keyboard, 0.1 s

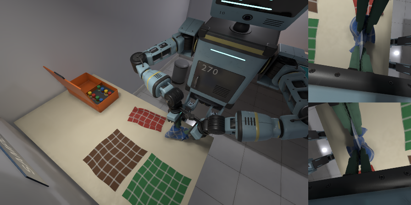R 177 672 440, 27 95 -14, -60 6 -80, 7. L 222 682 404, -37 87 33, 65 -1 76, 3. Base. Camera 831, 4 74 67, 100 -6 0

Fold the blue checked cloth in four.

R> x1 L> r1 k1 q1 z3
